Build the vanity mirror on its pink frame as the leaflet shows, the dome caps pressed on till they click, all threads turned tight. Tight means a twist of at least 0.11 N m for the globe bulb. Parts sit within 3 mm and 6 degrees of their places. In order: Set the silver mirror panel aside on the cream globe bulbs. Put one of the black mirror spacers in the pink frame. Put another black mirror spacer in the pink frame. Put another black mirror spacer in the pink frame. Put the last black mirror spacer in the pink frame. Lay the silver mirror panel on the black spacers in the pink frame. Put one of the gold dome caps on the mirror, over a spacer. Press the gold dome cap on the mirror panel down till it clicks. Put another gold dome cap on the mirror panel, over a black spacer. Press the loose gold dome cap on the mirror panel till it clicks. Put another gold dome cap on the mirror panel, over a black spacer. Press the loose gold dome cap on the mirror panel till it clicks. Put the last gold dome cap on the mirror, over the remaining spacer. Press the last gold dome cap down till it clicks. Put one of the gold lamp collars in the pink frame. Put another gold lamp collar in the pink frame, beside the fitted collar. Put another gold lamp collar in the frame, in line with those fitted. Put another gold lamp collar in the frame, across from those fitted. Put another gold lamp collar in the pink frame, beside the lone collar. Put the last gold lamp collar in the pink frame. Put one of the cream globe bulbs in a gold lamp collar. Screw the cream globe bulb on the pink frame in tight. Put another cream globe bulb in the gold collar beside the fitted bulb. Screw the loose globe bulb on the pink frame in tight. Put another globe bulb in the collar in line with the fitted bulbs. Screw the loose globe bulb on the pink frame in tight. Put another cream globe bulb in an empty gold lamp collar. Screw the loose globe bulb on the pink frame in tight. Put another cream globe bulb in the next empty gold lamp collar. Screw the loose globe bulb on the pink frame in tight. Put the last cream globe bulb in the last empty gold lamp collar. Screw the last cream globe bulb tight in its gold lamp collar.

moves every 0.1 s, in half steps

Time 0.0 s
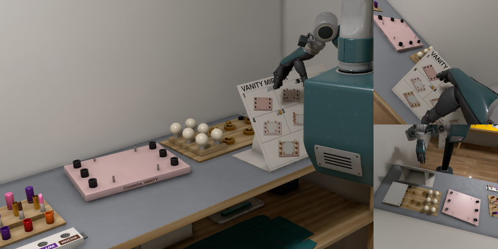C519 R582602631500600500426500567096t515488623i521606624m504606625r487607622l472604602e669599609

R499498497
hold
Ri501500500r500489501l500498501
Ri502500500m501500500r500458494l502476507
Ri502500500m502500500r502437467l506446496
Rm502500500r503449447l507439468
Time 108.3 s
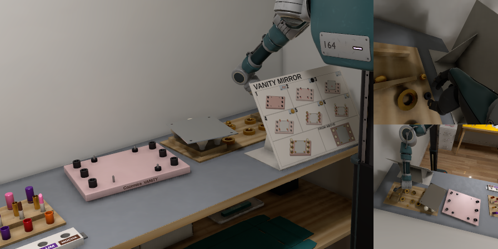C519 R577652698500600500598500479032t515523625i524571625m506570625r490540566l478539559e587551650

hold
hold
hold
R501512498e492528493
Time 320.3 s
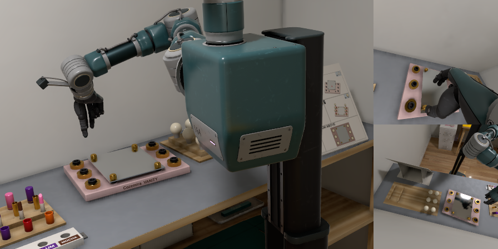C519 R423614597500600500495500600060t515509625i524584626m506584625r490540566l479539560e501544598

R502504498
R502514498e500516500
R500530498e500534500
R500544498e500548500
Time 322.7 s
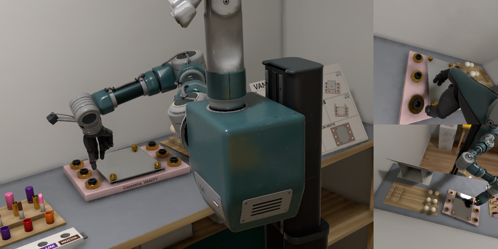C519 R426641600500600499503501600060t515509625i524584626m506584625r490540566l479539560e503574598

R570476547494548501500
R587480558492560501500
R598486568492568501500e563494494
R604490570494570503500e561496492
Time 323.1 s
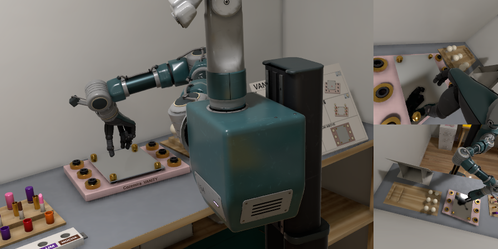C519 R444637613497600494547506588060t515509625i524584626m506584625r490540566l479539560e514572597

R606494570494572503500e557478487
R606494570493574505500e554472485
R606496570493574505500
R606498570495572506500e538478485
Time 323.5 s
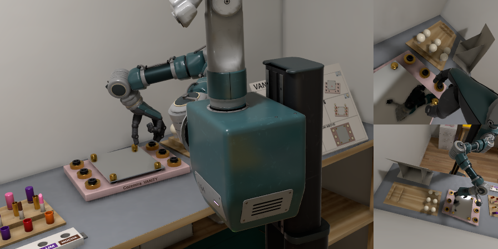C519 R466636628489599493584513553060t515509625i524584626m506584625r490540566l479539560e526568594

R606500570497572506500e531482487
R606498570499574508500
R604500568499574508500
R604500566499572508500e515502495
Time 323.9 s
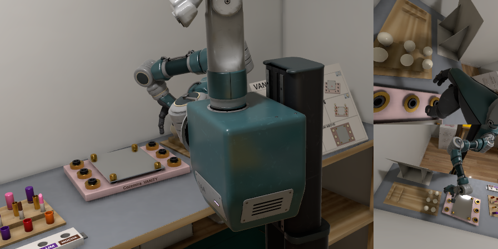C519 R487636643482598499598518504060t515509625i524584626m506584625r490540566l479539560e534566591

R598500564499568508500e502496498
R591498559501564506500
R576498549504554504500
R561502538504544504500
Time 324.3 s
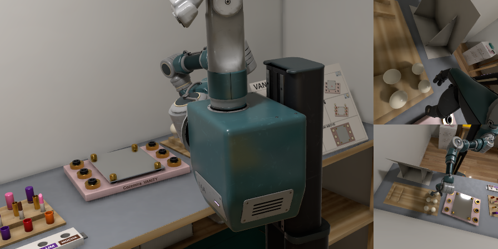C519 R504636655479597509590523464060t515509625i524584626m506584625r490540566l479539560e535567591

R538510522502528502500
R517518508
R502516500
hold
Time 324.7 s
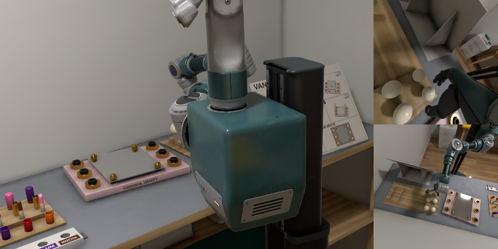C519 R508639658479597511587524456060t515509625i524584626m506584625r490540566l479539560e535569592

R498500496
hold
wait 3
R496498496
R494498495
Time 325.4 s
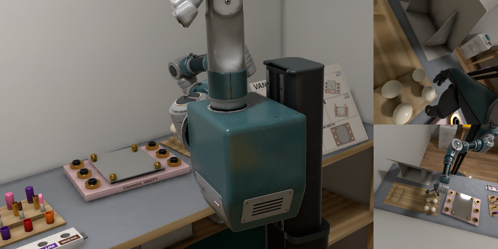C519 R508639658479597511587524456060t515509625i524584626m506584625r490540566l479539560e535569592

hold
hold
hold
R500516496
R500534496
